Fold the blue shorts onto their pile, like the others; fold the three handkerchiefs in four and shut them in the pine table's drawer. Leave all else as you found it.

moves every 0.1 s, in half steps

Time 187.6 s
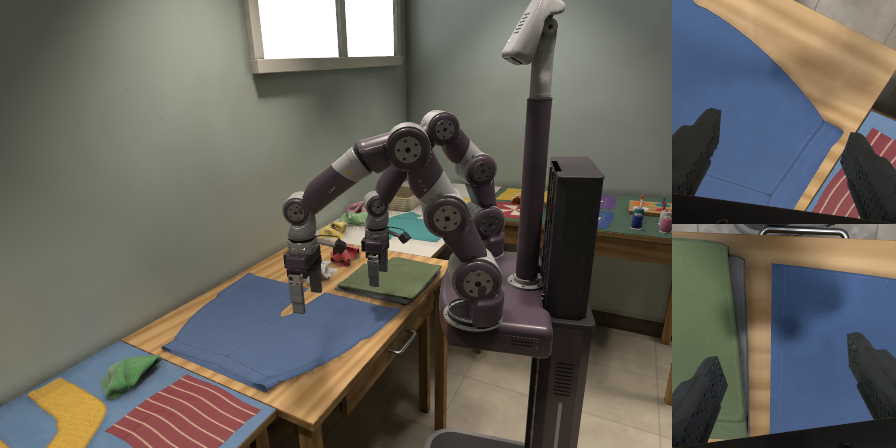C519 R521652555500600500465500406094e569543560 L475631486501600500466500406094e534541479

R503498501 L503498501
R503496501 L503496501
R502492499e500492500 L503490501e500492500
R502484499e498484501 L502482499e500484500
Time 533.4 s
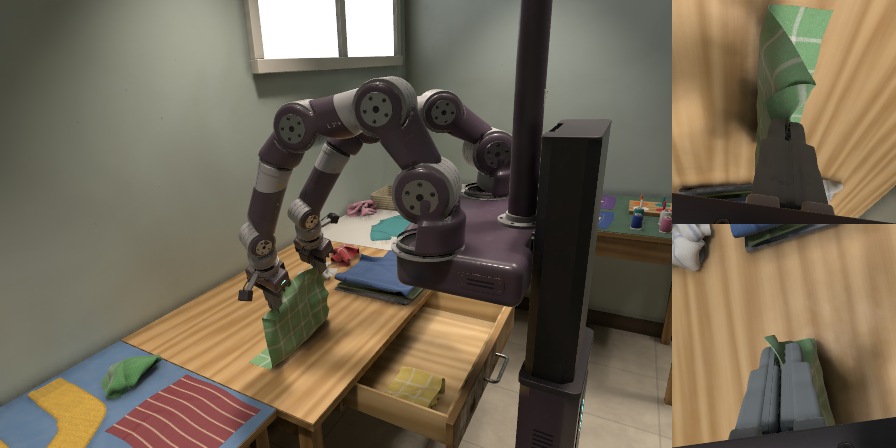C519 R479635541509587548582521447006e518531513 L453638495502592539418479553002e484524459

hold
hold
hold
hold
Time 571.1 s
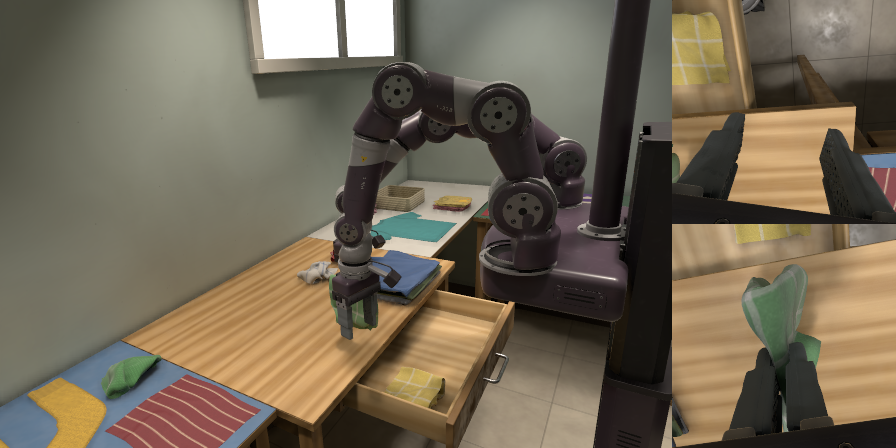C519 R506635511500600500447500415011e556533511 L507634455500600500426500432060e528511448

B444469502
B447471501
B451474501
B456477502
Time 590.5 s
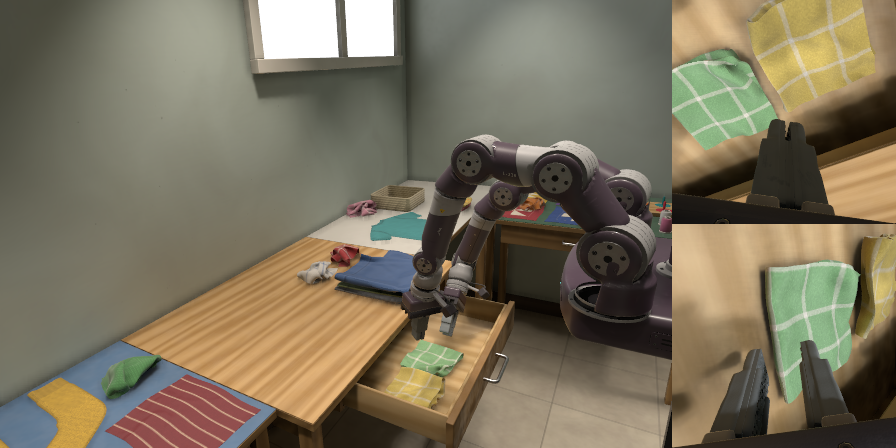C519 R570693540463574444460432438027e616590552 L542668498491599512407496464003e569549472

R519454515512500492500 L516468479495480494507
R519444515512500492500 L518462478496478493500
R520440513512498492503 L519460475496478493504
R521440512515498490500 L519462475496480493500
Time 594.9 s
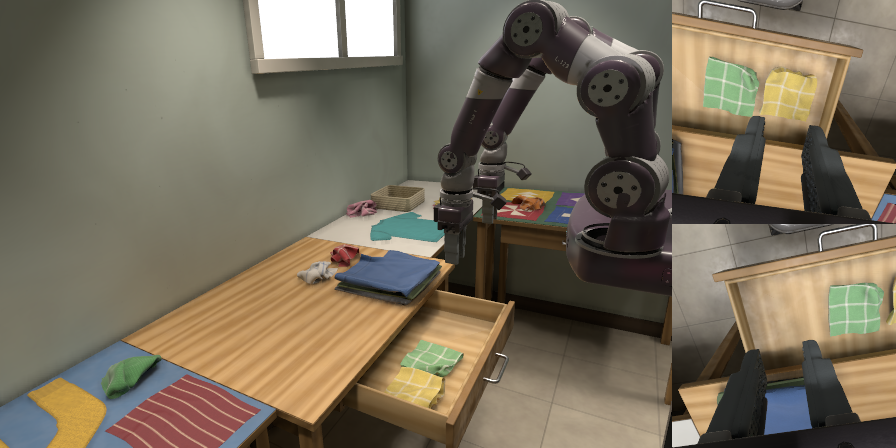C519 R600608545500600500445500416030e636493526 L560608481500600500445500416031e587491457

B504484500
B505478500
B506472501
B508467501
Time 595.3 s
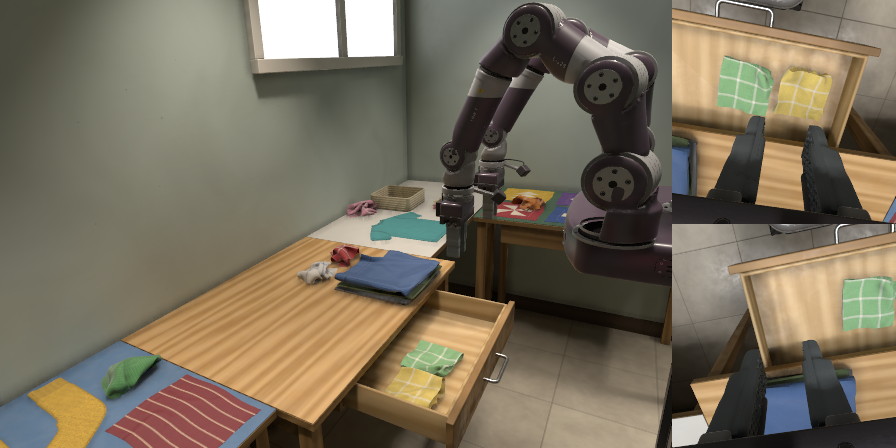C519 R603608555500600500446500416030e639493535 L564608491500600500446500416031e591491466

B509462500
B510457500
B512452501
B513448501
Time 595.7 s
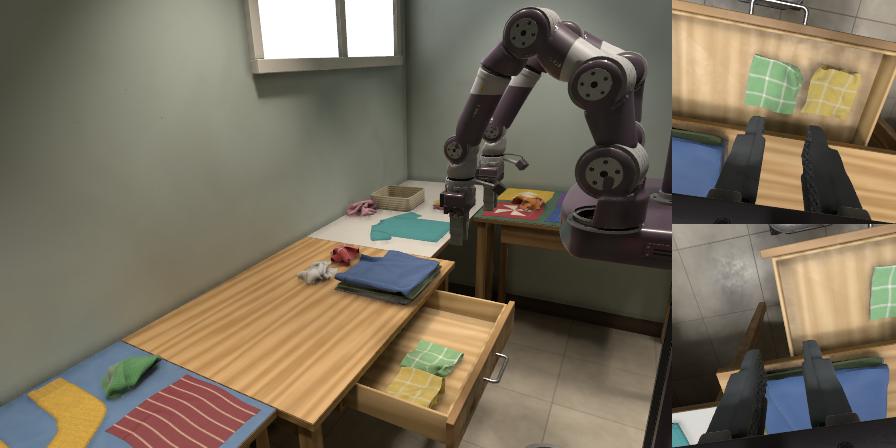C519 R609607571500600500446500416030e645493553 L569608507500600500446500416031e597491484

B513444500
B514441500
B515438501
B516435501
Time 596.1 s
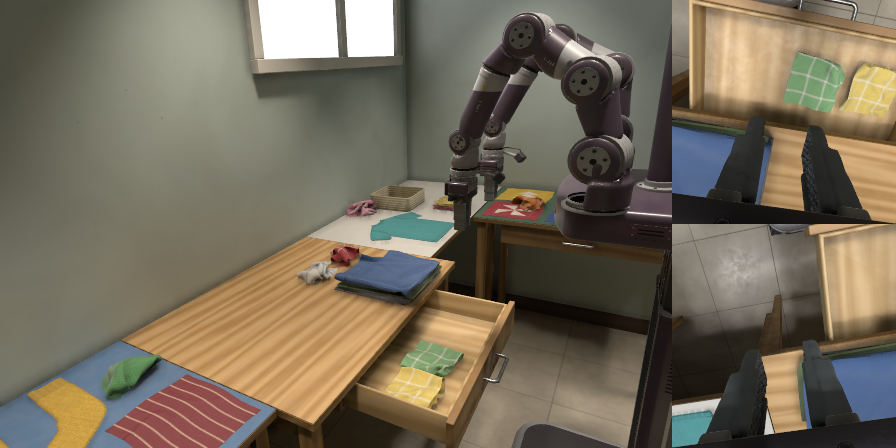C519 R619608600500600500446500416030e653493578 L579608536500600500446500416031e605491509

B516433501
B516431501
B517430501
B517429501
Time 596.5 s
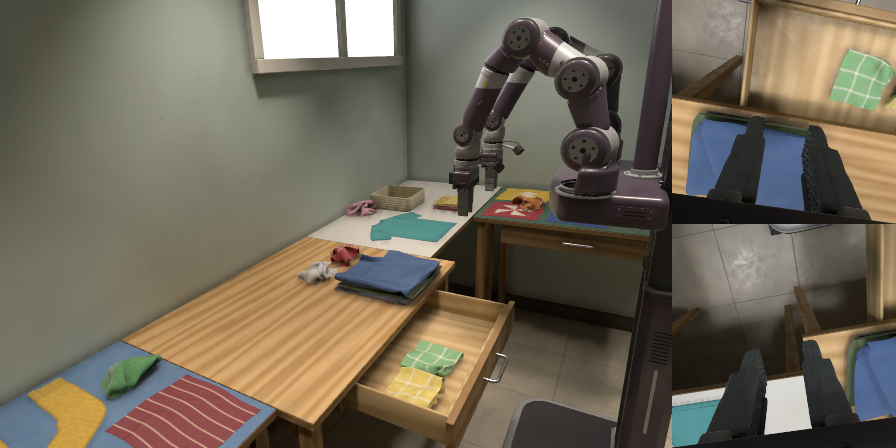C519 R627608626499600500446500416030e663493607 L588608562500600500446500416031e615491538

B517429501
B517429501
B517430500
B516431500
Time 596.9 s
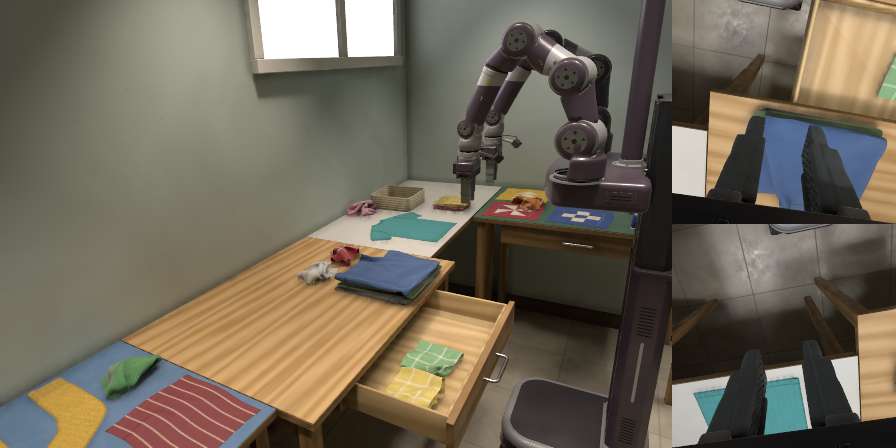C519 R639608660499600500446499416030e673493638 L600608596500600500446500416031e626491568

B516432501
B516434501
B515437501
B514440501
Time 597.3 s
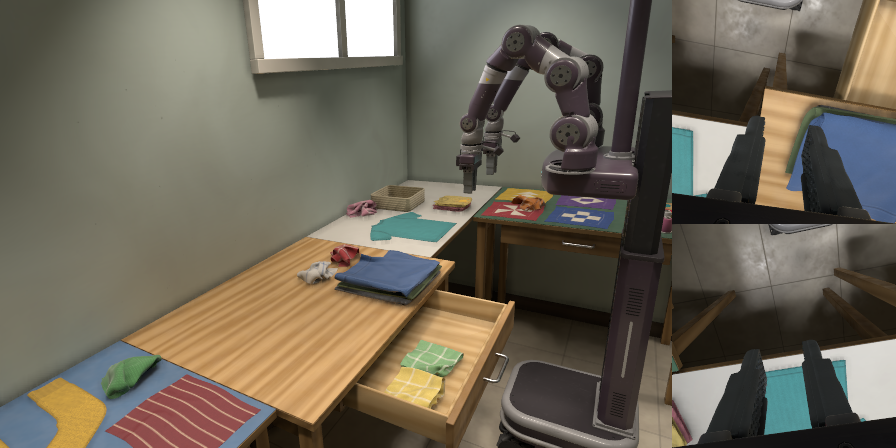C519 R648608688499600500446499416030e683493666 L609607623500600500447500415031e635491596

B514443501
B513447500
B512451500
B510456500
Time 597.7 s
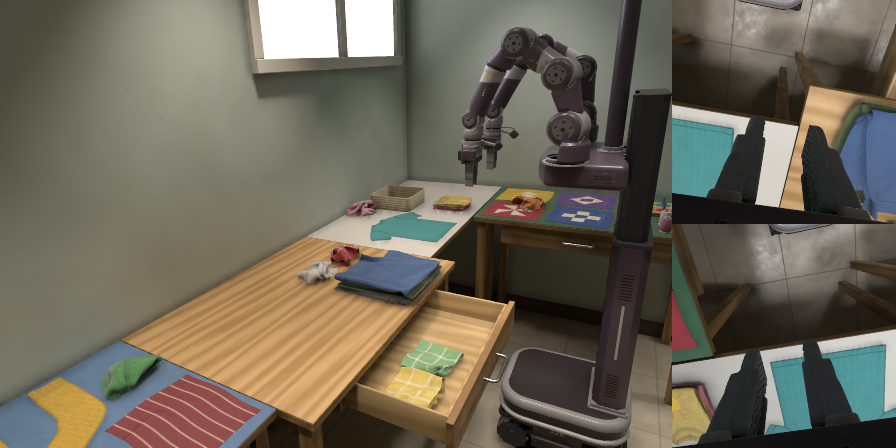C519 R655608708499600500447499416030e690493689 L616607643500600500447500415031e643491619

B509461501
B508466501
B507471500
B506476500
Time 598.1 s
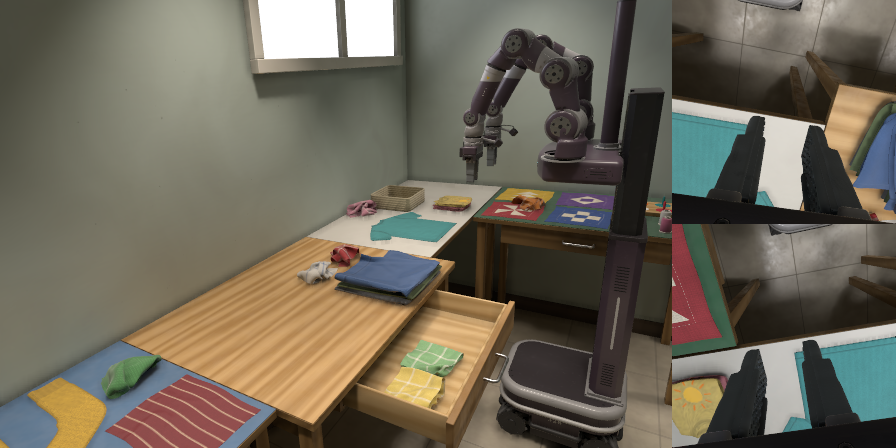C519 R660608724499600500447499415030e695493704 L621607659500600500447500415031e648490634

B505482500
B503488500
B501493500
hold
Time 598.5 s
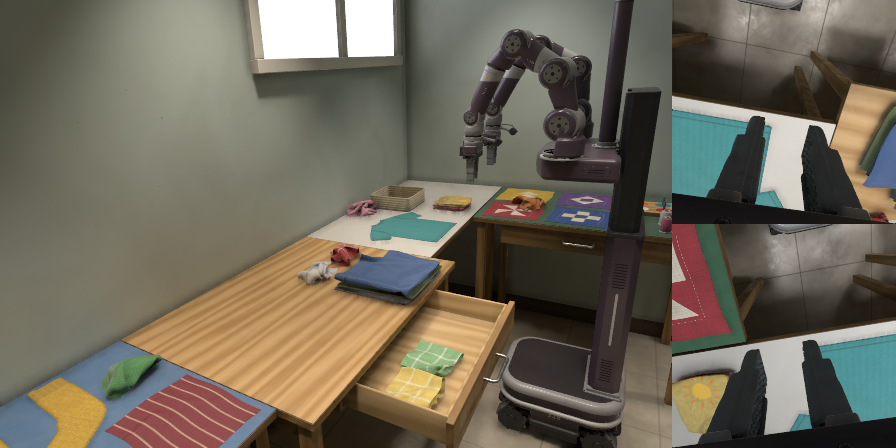C519 R661608728499600500447499415030e697493709 L623608664500600500447500415031e650490640

hold
hold
hold
hold
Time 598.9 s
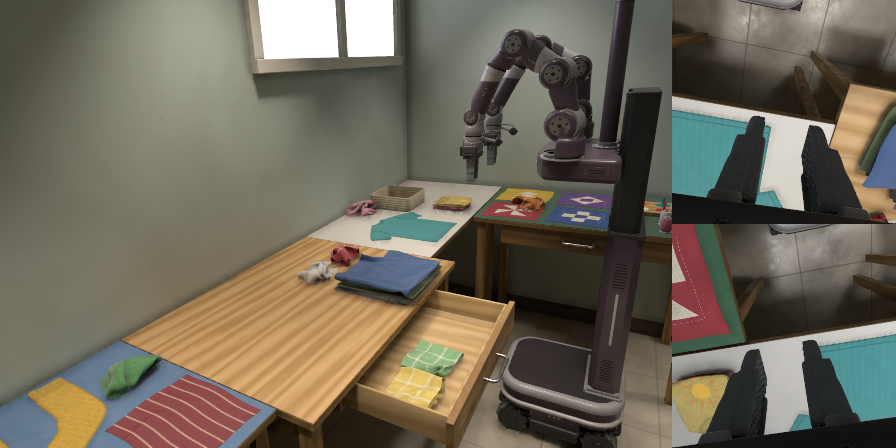C519 R661608728500600500447500415030e697493710 L622608663500600500447500415031e650491640

hold
hold
hold
hold
hold
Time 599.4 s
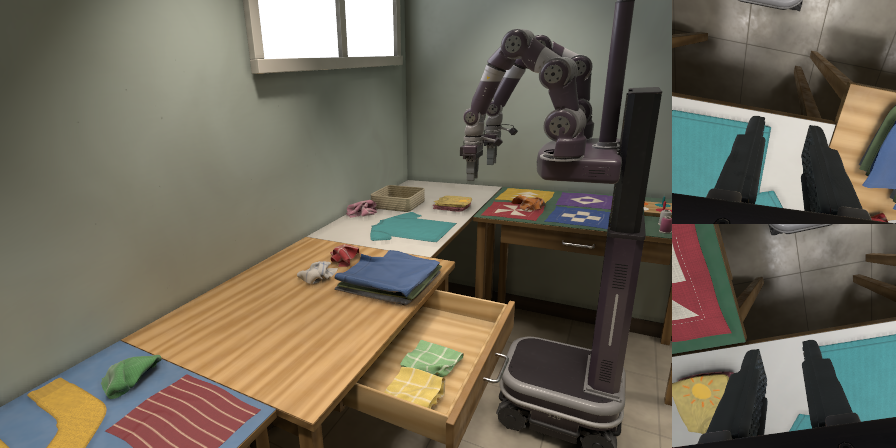C519 R661608728499600500447499415030e697493709 L623607663500600500447500415031e650491640

B502500500
B507500500
B514499499
B522499499
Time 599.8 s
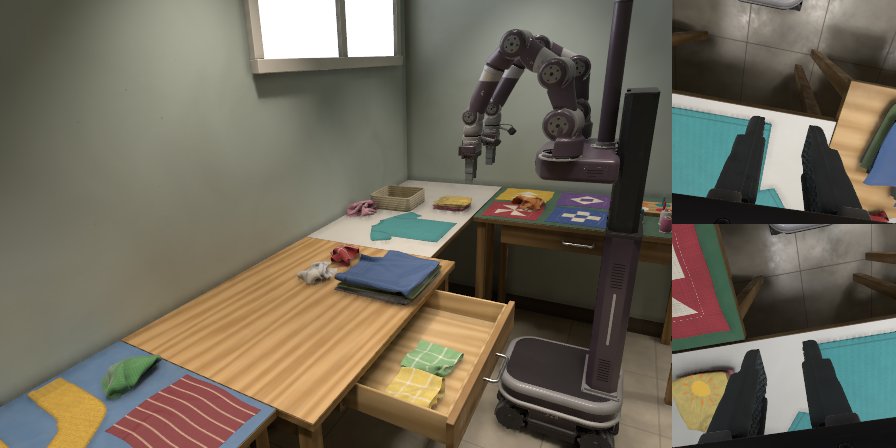C519 R660607729499600500447500415030e695493711 L621607665500600500447500415031e648491642

B529499499
B536498499
B543498498
B549498498
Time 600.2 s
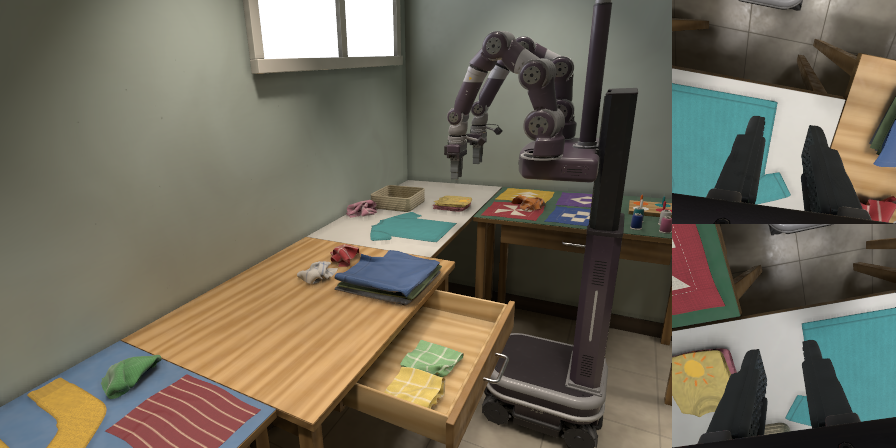C519 R647607738499600500446499416030e682493720 L608607674500600500446500416031e635491651

B553497498
B557497498
B561497498
B564497497
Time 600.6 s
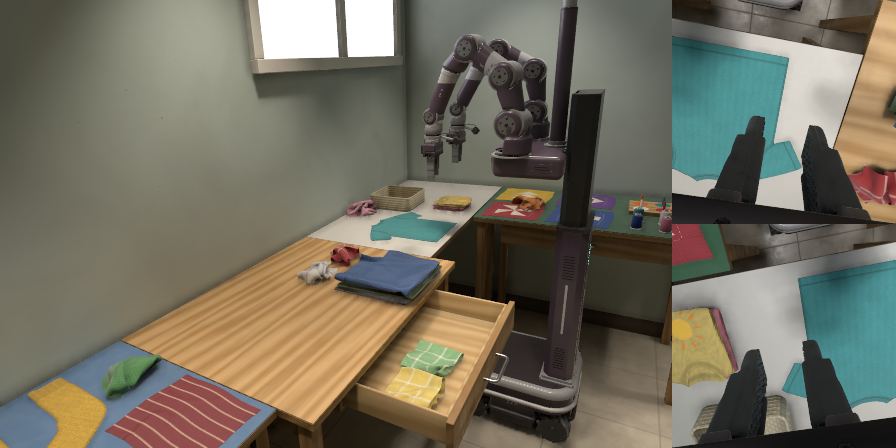C519 R627607753499600500446499416030e662493734 L587607689500600500446500416031e614491665

B565497497
B566497497
B566497498
B565497498
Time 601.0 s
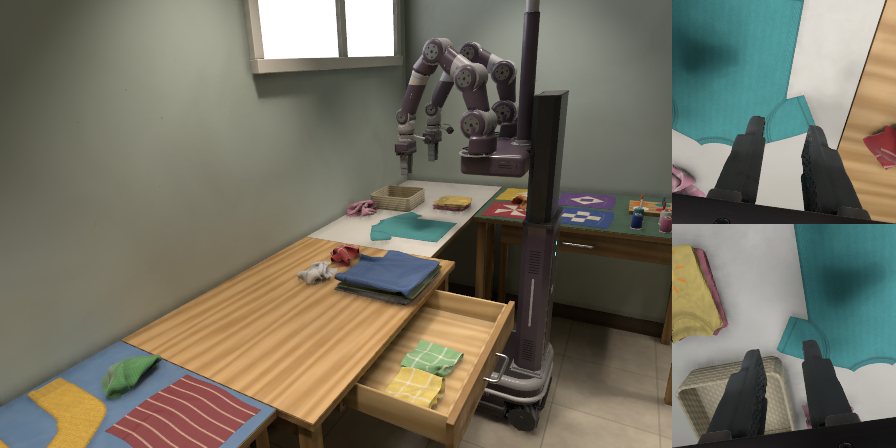C519 R604608770500600500445499416030e639493751 L564608707500600500445500416031e591491683

B563497497
B561497497
B557498498
B553498498
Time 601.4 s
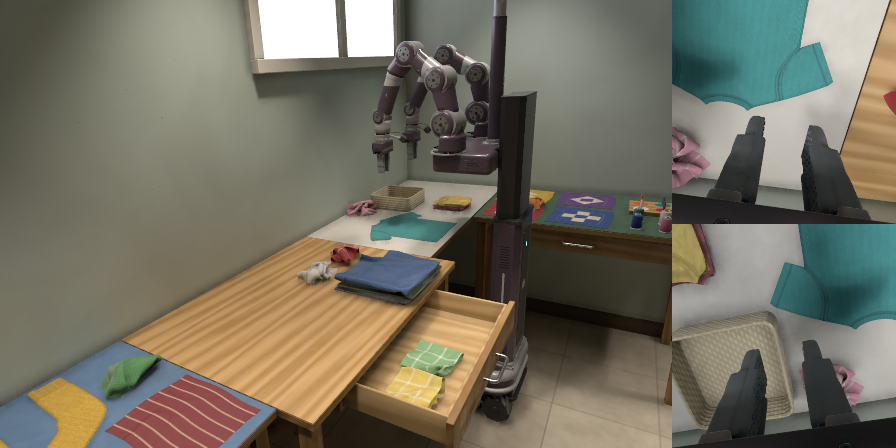C519 R585608785499600500444499417030e618493767 L544608721500600500445500417031e569490699

B548498498
B542498499
B535498499
B528499499
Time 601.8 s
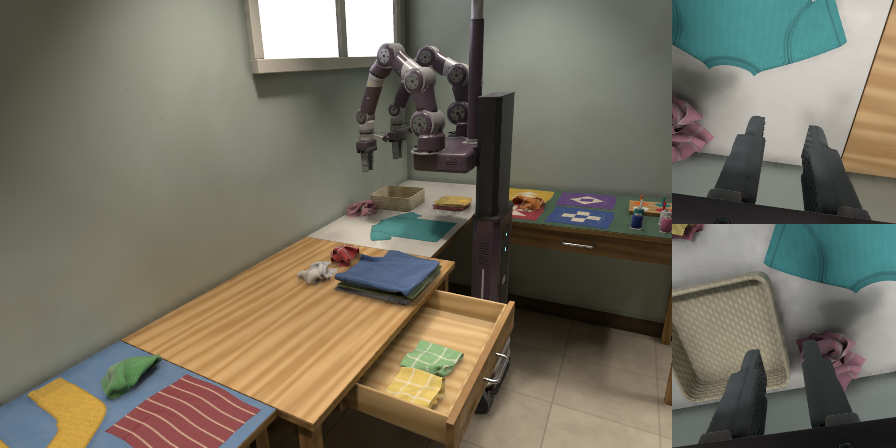C519 R568608798500600500444499417030e604493778 L527608735500600500444500417031e554490710

B521499499
B514499499
B507500500
hold
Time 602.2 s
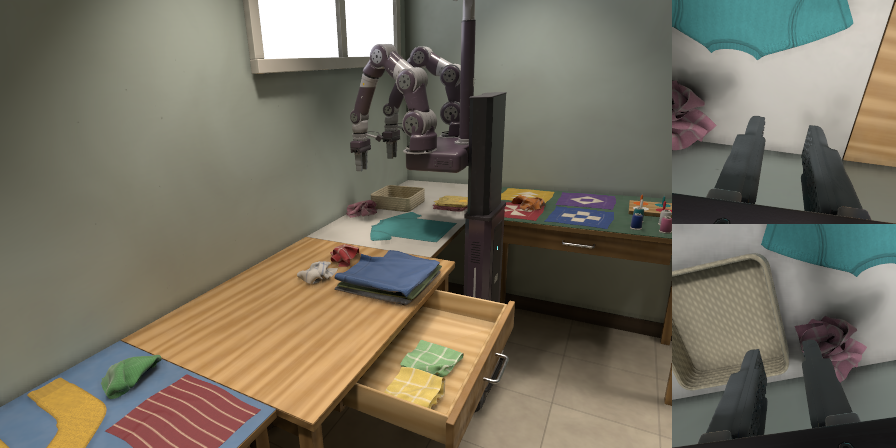C519 R563608802500600500444499417030e598493782 L522608739500600500444500417031e549490714

hold
hold
hold
hold
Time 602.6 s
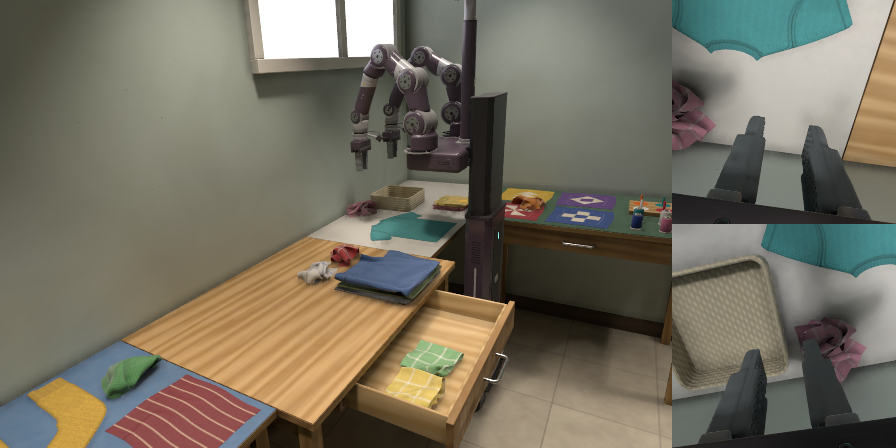C519 R563607801499600500444500417030e598493782 L522607738500600500444500417031e548491714

L497514513500504500500
L496532527500506500500
L492550542501510502500
L489562555501514502500
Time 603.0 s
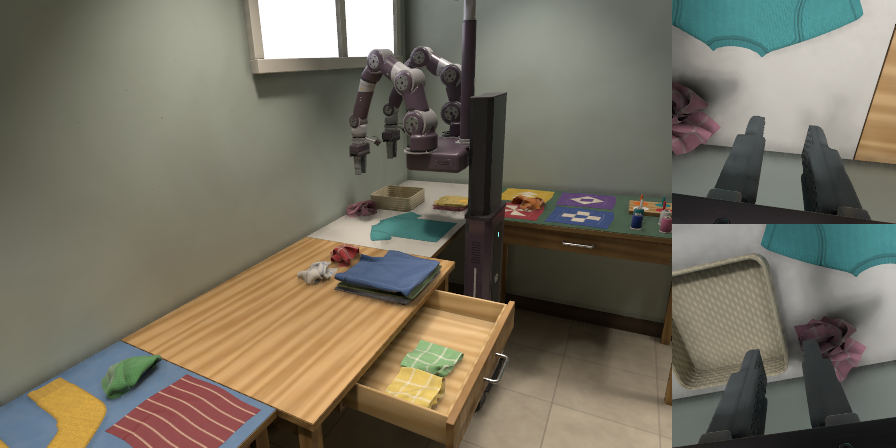C519 R563608802499600500444500417030e598493782 L520614744500600500440500420031e545496720

L487566558501516502500
L488564557504516503500
L489562555504516503500
L488560553502516504500
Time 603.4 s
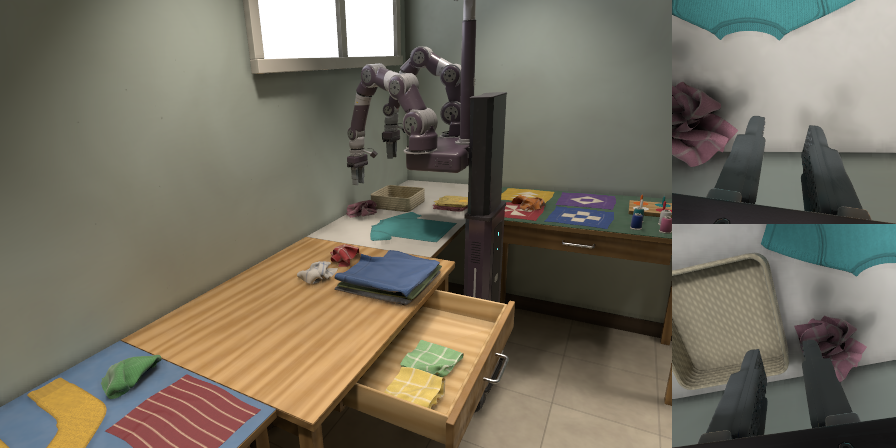C519 R563608802499600500444500417030e598493782 L517629757499600500431499427031e539510732

L490556552502514504500
L491554549503514501500
L492554547503516501500
L492550547504516503500
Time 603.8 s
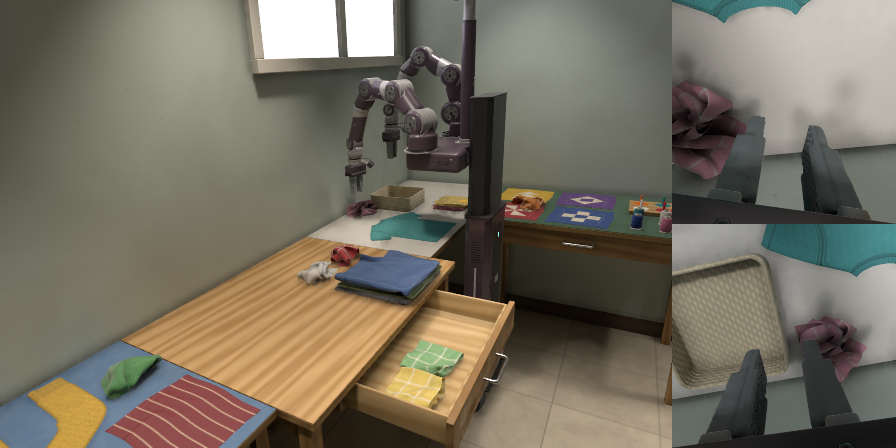C519 R563608802499600500444500417030e598493782 L515642768498600500423499436031e537523741

L493546544504514503500
L496546540503512501500
L496544540501512502500
L496542538501510502500
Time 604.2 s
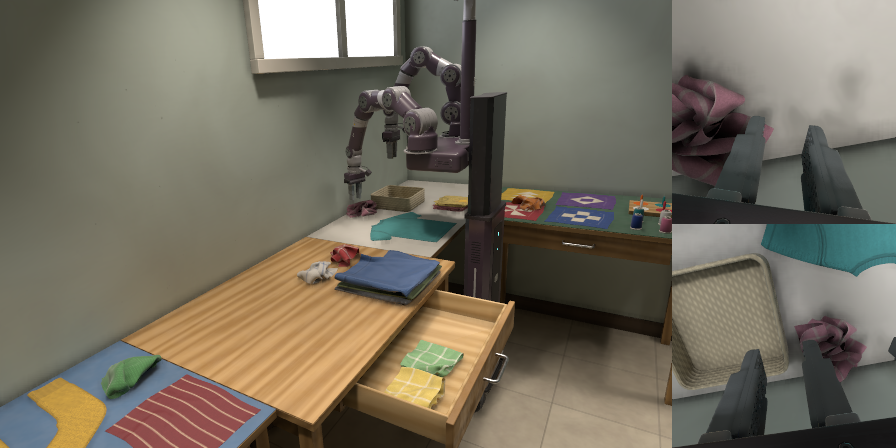C519 R563608802499600500444499417030e598493782 L513652777498600501417499444031e536536747

L496538536503508501500
L497536535503508501500
L497534535501508502500
L498534532501508502500
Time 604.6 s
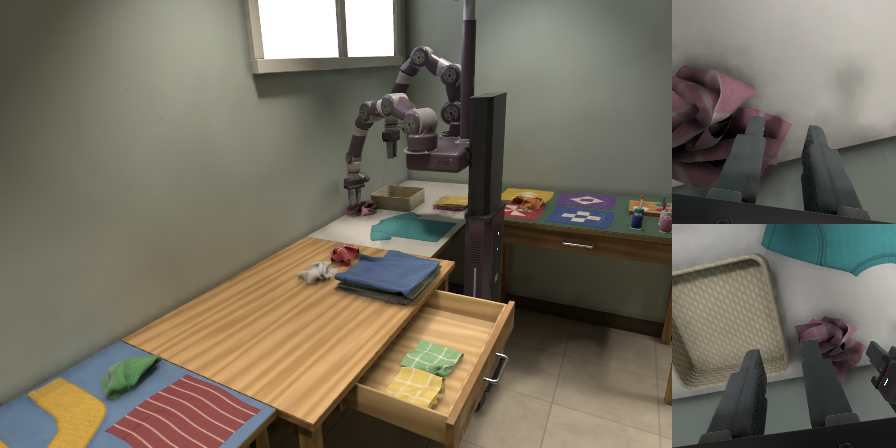C519 R563608802499600500444499417030e598493782 L512660784498600501415499448031e537547750

L497528526503508501500
L499522521503506501500
L501516515501504502500
L501510511500504500500
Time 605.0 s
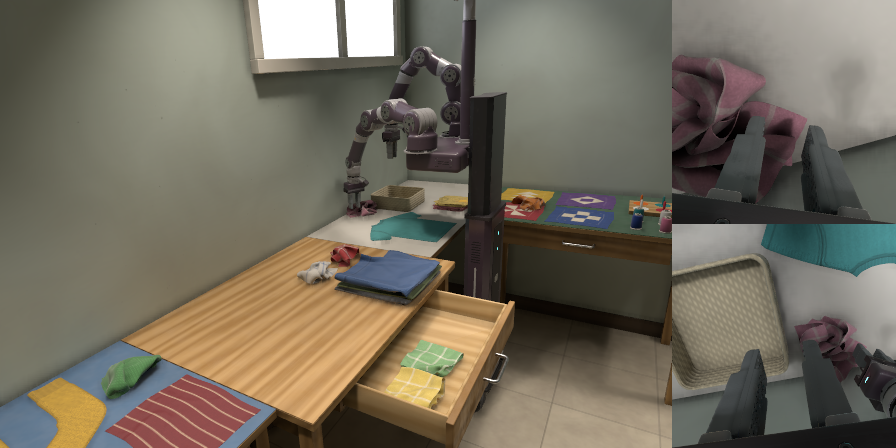C519 R563608802499600500444499417030e598493782 L512666790497600501412498453031e538555752

hold
hold
hold
hold
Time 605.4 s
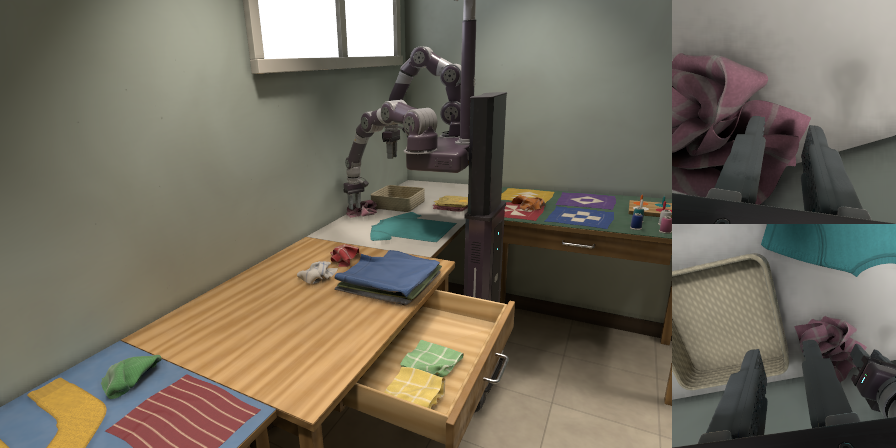C519 R563608802499600500444499417030e598493782 L512667791497600501411498454031e538557752

L499504498
L500512500
L500520500
L499526498
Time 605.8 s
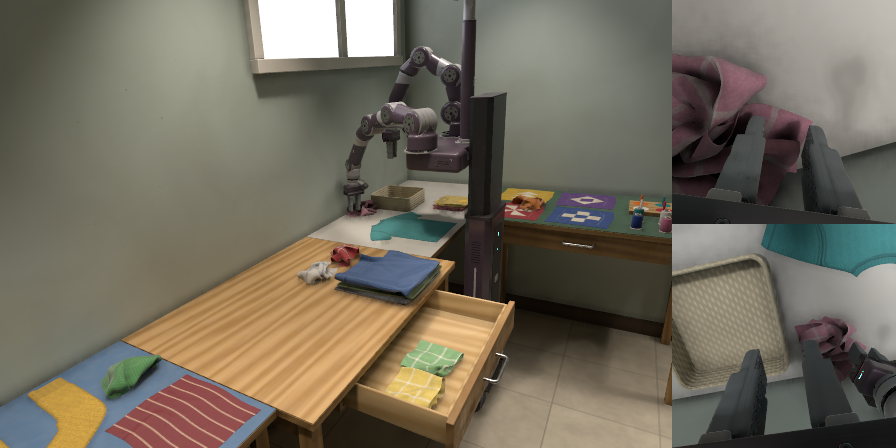C519 R563608802499600500444499417030e598493782 L511670791498600501411498454031e538560752

L499528498
L499528498
L500524500
L500520500
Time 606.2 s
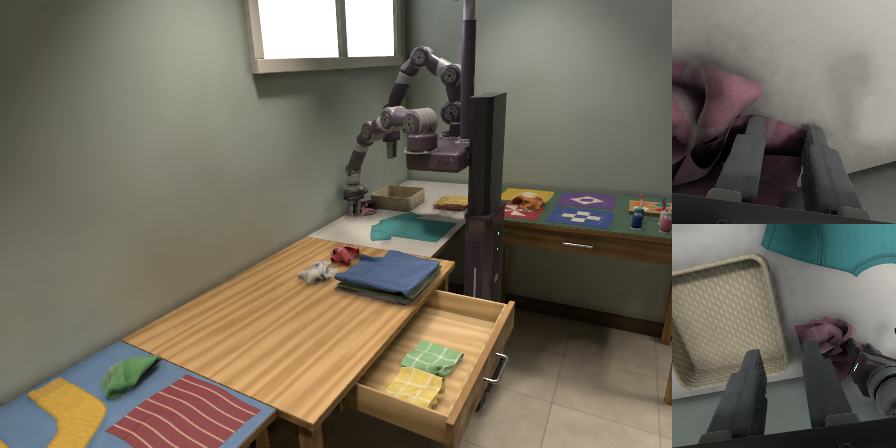C519 R563608802499600500444499417030e598493782 L511677791498600501411498454031e538567752

L502516499
L501510497
hold
L499502498501500502497
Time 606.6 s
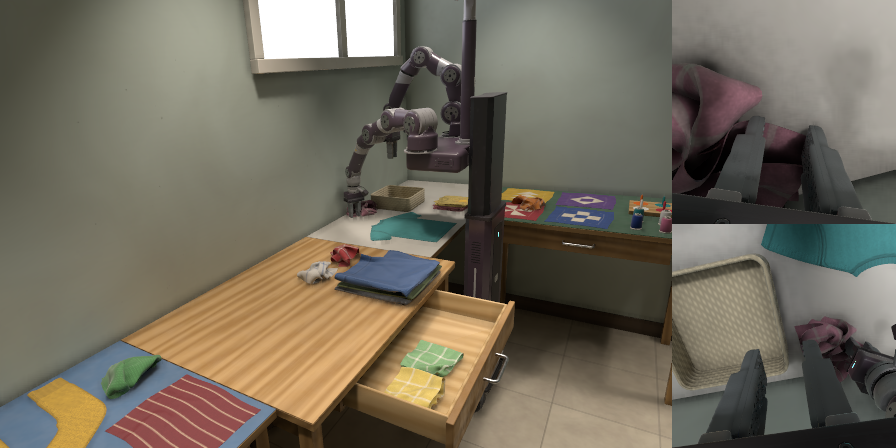C519 R563608802499600500444499417030e598493782 L511678791498600501411499454030e538570751

L499502498501500502497
hold
hold
hold
L499502498501500502495
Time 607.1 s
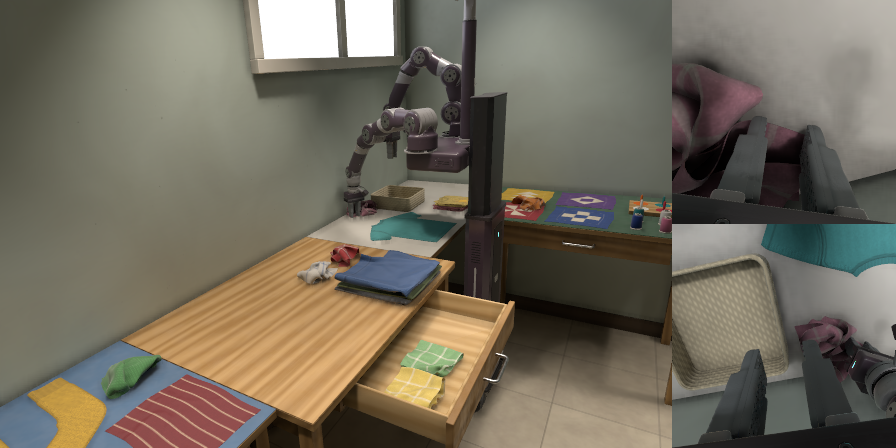C519 R563608802499600500444499417030e598493782 L511678791498600502411499454028e538569751

hold
L499502498500500500494
hold
hold
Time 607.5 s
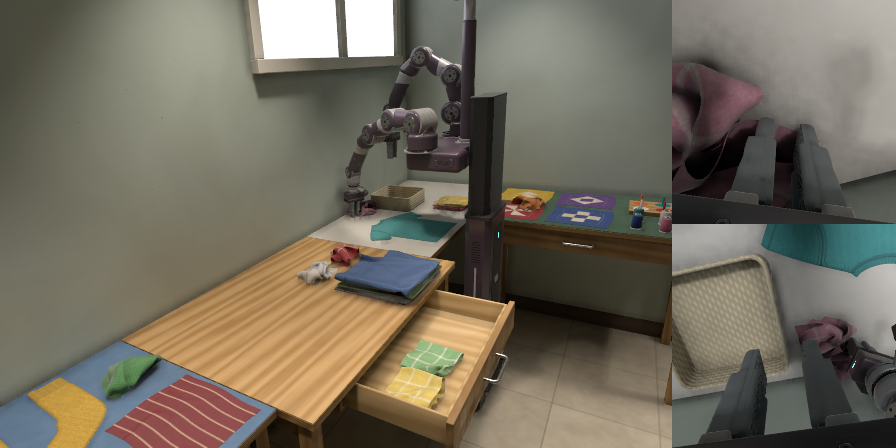C519 R563608802499600500444499417030e598493782 L511679792498600502411499454018e538570751

hold
L500502496501500502494
hold
hold
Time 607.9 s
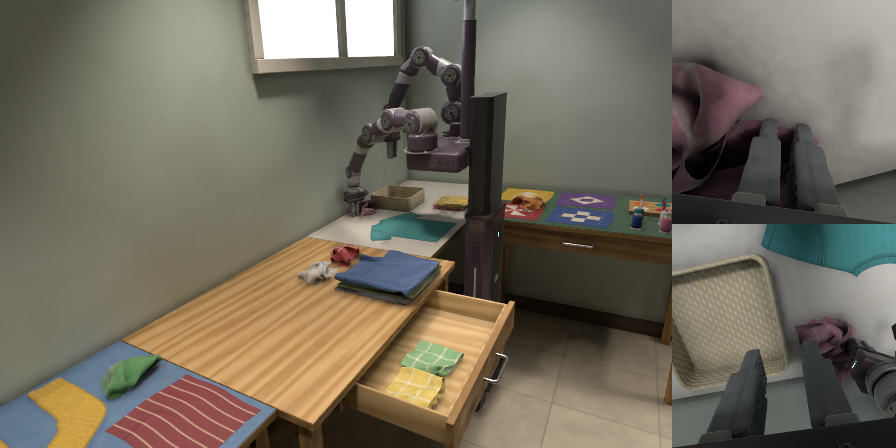C519 R563608802499600500444499417030e598493782 L511679792498600502411499454012e538569751

hold
L501502497500500500488
hold
hold
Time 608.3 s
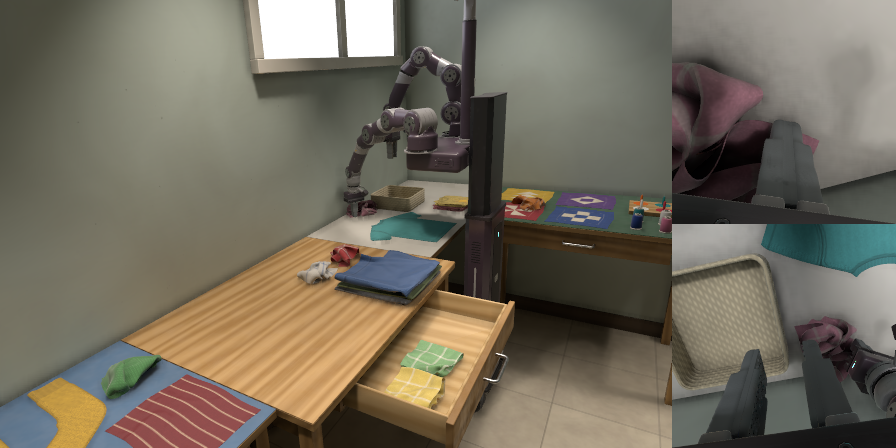C519 R563608802499600500444499417030e598493782 L511679792498600502411499454000e538570751

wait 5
L498498496
L498492496499500503510
L501488497498500501509
L502488499499500498519
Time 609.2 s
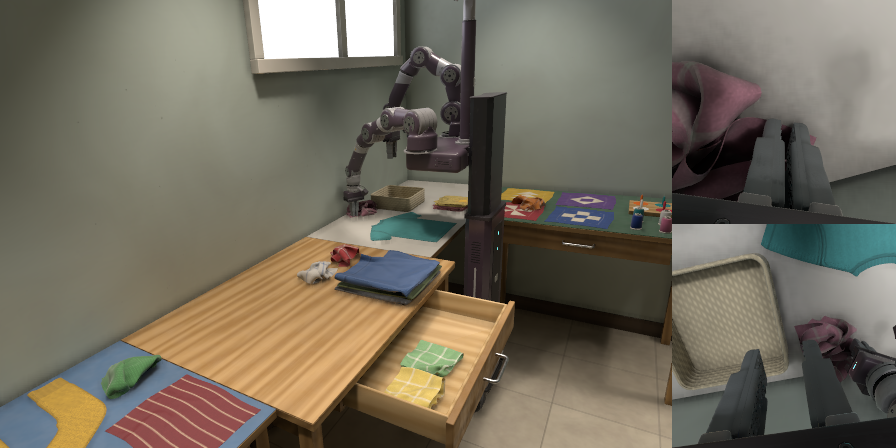C519 R563608802499600500444499417030e598493782 L511677791498600501411498454008e538568751

L500494500497500495500
L499498498495500494500
L499504498
L499508498
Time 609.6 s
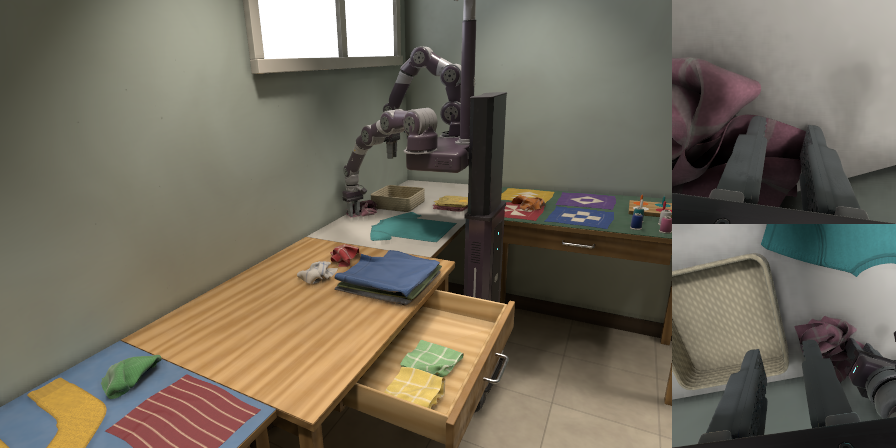C519 R563608802499600500444499417030e598493782 L511678792501600499411500454029e537571751

L501508497
L502506499500500500500
hold
hold
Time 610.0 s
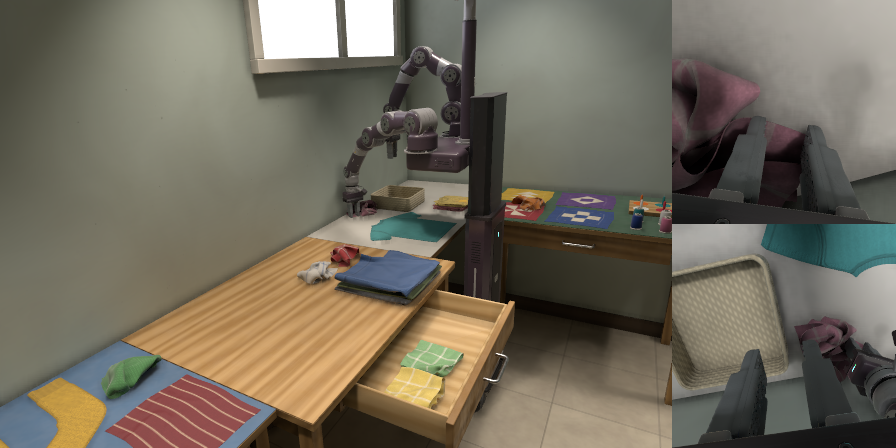C519 R563608802499600500444499417030e598493782 L511679792501600498411500454029e538573751

hold
L502502499500500500495
hold
L501504497
hold
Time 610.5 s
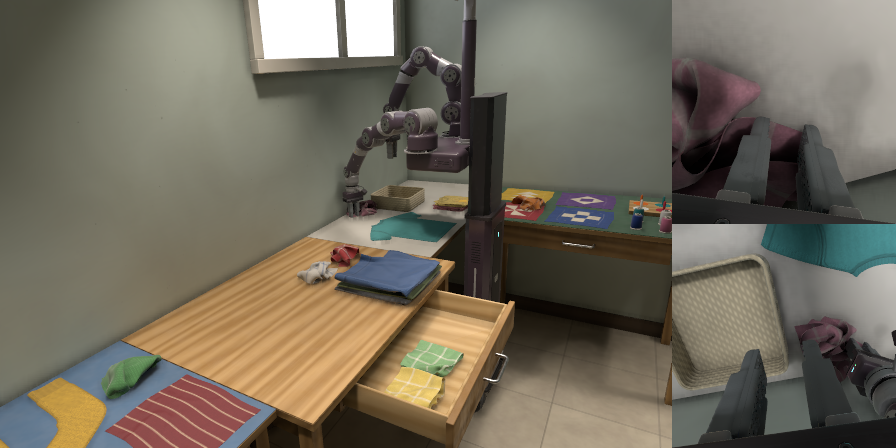C519 R563608802499600500444499417030e598493782 L511679792501600498411500454024e538573751

L501504497500500500496
hold
hold
L501504497500500500496
